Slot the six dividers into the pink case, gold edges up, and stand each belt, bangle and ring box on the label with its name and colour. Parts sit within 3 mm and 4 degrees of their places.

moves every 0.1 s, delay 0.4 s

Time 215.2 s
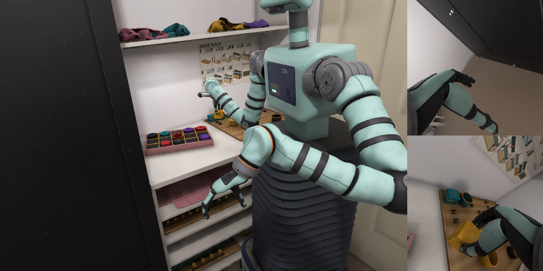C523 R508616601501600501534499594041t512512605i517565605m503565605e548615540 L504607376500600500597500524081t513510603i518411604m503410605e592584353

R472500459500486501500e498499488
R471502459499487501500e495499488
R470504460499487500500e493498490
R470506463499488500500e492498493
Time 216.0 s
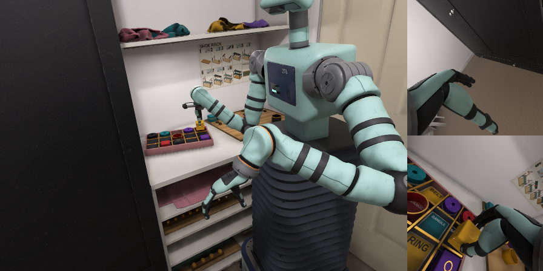C523 R480618564500600501492499600041t512512605i517565605m503565605e544614528 L504607376500600500597500524081t513510603i518411604m503410605e592584353

hold
hold
hold
hold
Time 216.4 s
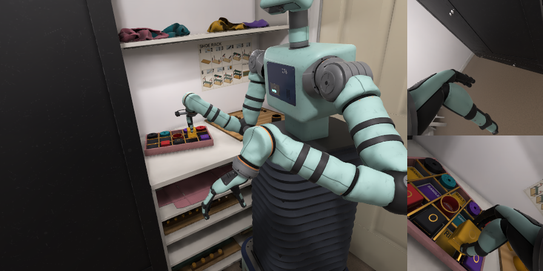C523 R471622554500600501483499599041t512512605i517565605m503565605e541614528 L504607376500600500597500524081t513510603i518411604m503410605e592584353

hold
R501499502
hold
Rt500520496i500487498m501493499
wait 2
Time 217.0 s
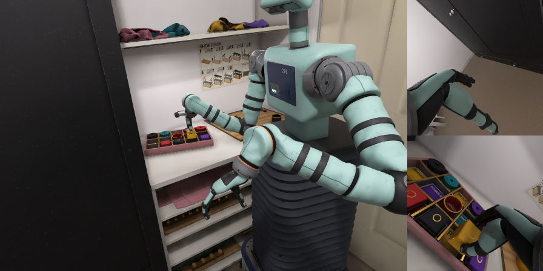C523 R471622554499600500483500599041t512512605i517565605m503565605e542614528 L504607376500600500597500524081t513510603i518411604m503410605e592584353

R501507501500500499500
R501516502500501498500
R501520502
R501520501
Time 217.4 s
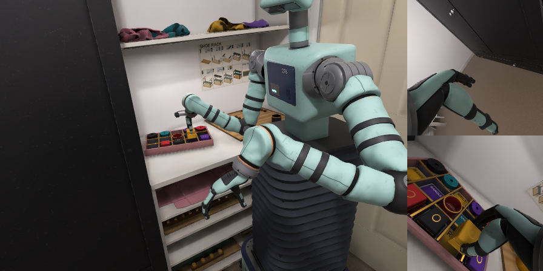C523 R471623555499600500483500599041t511512604i518565605m504566605e542614528 L504607376500600500597500524081t513510603i518411604m503410605e592584353

R501515501
R501510501
R500504500t503520497
hold
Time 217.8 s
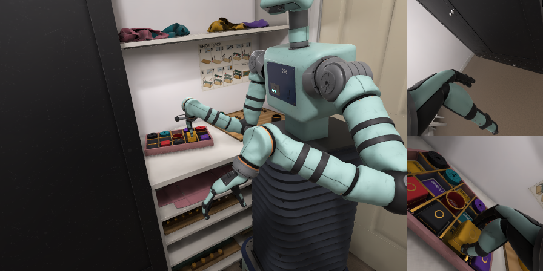C523 R471630555501600500484500599041t511512604i518565605m504566605e544614530 L504607376500600500597500524081t513510603i518411604m503410605e592584353

hold
hold
R501500501t501510498i500493499m500496499
Rt499500500i500499500m500500501
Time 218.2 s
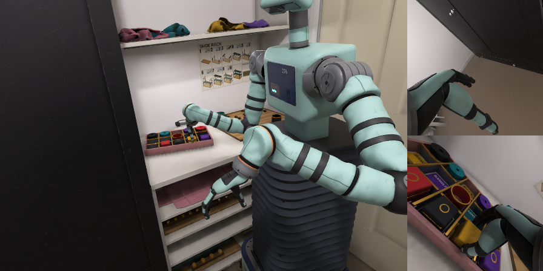C523 R471634555501600500484500599041t511512604i518565605m504566605e545615531 L504607376500600500597500524081t513510603i518411604m503410605e592584353

Rt500499500i500501500m500501500
Rt500499500i500502500m500502500
Rt500499500i500503500m500503499
R501498500t500498500i500503500m500503500
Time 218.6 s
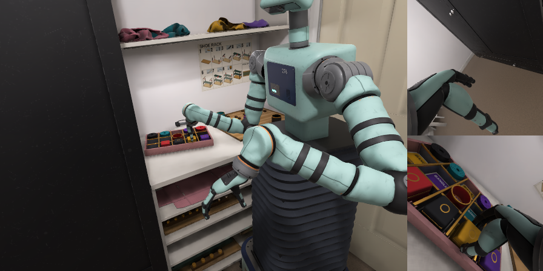C523 R471634555501600500484500599041t512511605i518565605m504565605e546615531 L504607376500600500597500524081t513510603i518411604m503410605e592584353

R501491501t500493500i500508500m500508500e497500501
R503483504t501488500i500513500m500513500e495499499
R512478515500503500500i500512500e499500497
R522478526500507500500e503500500
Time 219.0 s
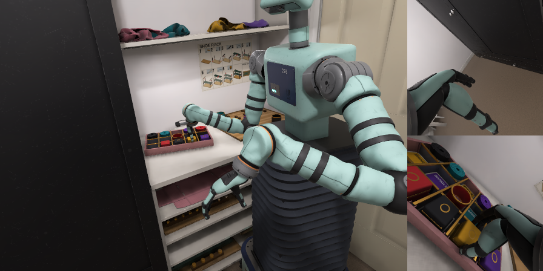C523 R471634555501600500484500599046t512509605i518567605m504568605e546615531 L504607376500600500597500524081t513510603i518411604m503410605e592584353

R529486534500509500500
R532493539500509500500
R534497541501509500500
R536499540501510500500e518503514
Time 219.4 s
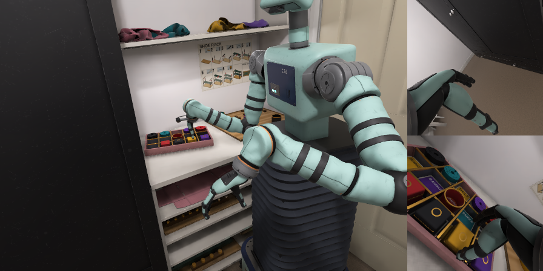C523 R475627559501600500487500599069t512498605i518580606m504580605e546615531 L504607376500600500597500524081t513510603i518411604m503410605e592584353

R537500538500510500500e518502514
R537499537500510500500e518501512
R538498535501511500500e518500511
R540499533501511499500e519499511
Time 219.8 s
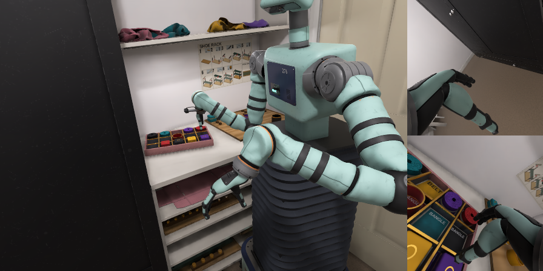C523 R489624576500600500501500600072t513497605i518581605m504581605e553616536 L504607376500600500597500524081t513510603i518411604m503410605e592584353

R542499532500510499500e520499509
R543499530500510500500e521499508
R545500527500511500500e522499506
R547499524501511500500e523498504
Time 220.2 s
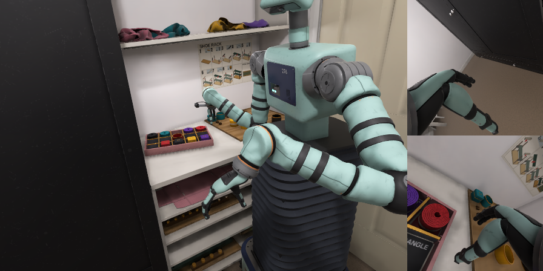C523 R506625593500600500518500598072t513497605i518581605m504581605e561616541 L504607376500600500597500524081t513510603i518411604m503410605e592584353

R548499520501511500500e525497502
R549499516500511500500e525496500
R551499512500511499500e526495497
R551499509500510499500e529494494
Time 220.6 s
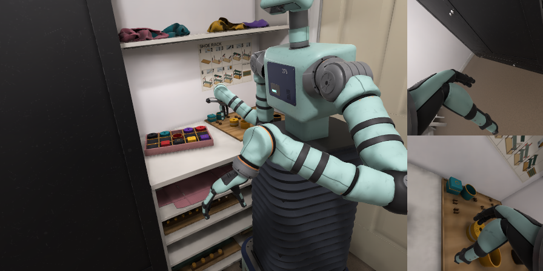C523 R525625606500600499533501594072t513497605i518581605m504581605e571615544 L504607376500600500597500524081t513510603i518411604m503410605e592584353

R551499504500510500500e539490496
R552499500500510500500e550483497
R553499499501510499500e555476497
R553500499500509500500e556469497
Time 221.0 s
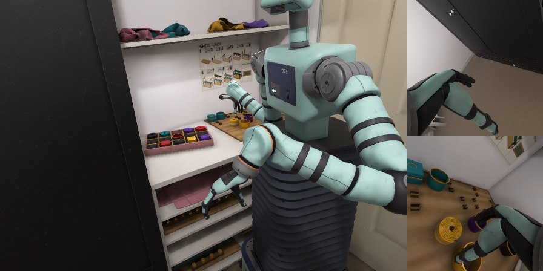C523 R548625612500600500549500587072t513497605i518581605m504581605e583613543 L504607376500600500597500524081t513510603i518411604m503410605e592584353

R552501499500509500500e555463496
R551502499500509500500e551458496
R550504501499508500500e546455497
R546506503499507500500e538455499
